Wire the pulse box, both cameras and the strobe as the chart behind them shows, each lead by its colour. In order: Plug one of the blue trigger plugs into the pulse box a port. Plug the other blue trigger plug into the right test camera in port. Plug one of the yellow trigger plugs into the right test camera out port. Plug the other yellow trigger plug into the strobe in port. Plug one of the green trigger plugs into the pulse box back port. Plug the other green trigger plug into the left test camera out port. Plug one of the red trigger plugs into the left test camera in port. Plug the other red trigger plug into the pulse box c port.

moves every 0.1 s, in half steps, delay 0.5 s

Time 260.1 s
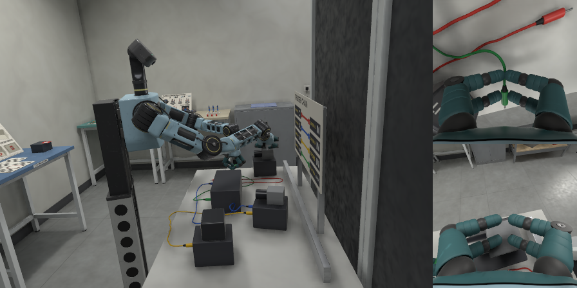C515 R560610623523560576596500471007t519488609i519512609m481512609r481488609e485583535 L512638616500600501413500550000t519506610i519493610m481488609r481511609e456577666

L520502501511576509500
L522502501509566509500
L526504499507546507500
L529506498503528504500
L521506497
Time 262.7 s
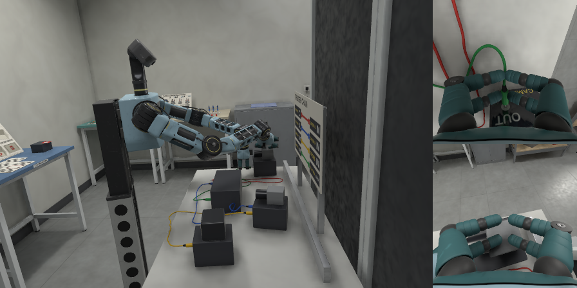C515 R559610623523560576596500471007t519488609i519512609m481512609r481488609e485583535 L526639615501599516508484598000t519506610i519493610m481489608r481511609e466569651

L510500501i500517484m500515487r500484487
L512500500
L514500500t500489491i500516486m500514489r500486489
L516502498t500491493i500513489m500511492r500489492
L516502498t500493495i500511492m500508495r500492495
Rm500503503 L516502500t500495496i500508494m500505497r500495496
L514502500t500496498i500505497m500502499r500498499
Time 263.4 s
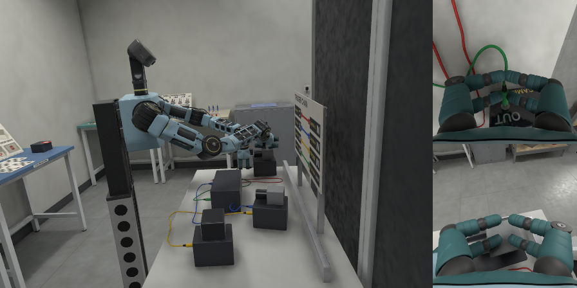C515 R559610623523560576596500471007t519488609i519512609m481512609r481488609e485583535 L527639615501599516508484598000t519506609i519494609m481490607r481510608e466569650

L508502501t500497498r500499499
L500502500i500505497
Rm500502502 L494502501m500502499
hold
Rr500495503
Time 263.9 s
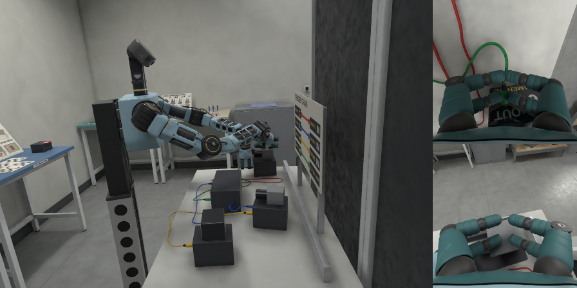C515 R559610623524560576596500471007t519488609i519512609m481513610r481488609e485582535 L529639615501599516508484598000t519506609i519494609m481490607r481509607e467569647

hold
hold
R498512498r500496503 Lt500498498i500504497m500501500r500499500
L500500500t500502499i500498498m500498501r500502501
Rr500497504 L500498500t500508499i500492499m500495501r500505502
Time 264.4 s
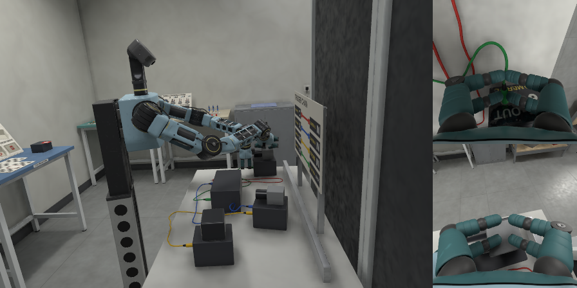C515 R559610623523560576596500471007t519488609i519512609m481512609r481487609e485582535 L529639615501599516508484598000t519506610i519494610m481490607r481510607e466569648

L498494498t500509500i500491499m500494502r500506502
Rr500498504 L489478495500496500500r500506502
Rm500502502 L479464491498488498500r500503501
L470460484493466491500t500501500e495490542
Rr500498503 L462468479488442482500
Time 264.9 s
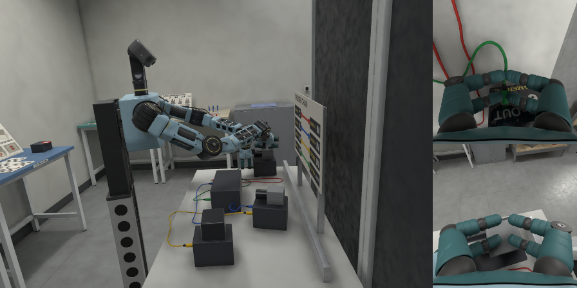C515 R560610623523560576596500471007t519488609i519512609m481512609r481487609e485583535 L529639615501599516508484598000t519508609i519492609m481489607r481511607e466569648

L461478477483424478500
L463486477477418475500
L465492477475418477500
L467494478472418478500
Rm500501501r500498502 L467496478470418482500
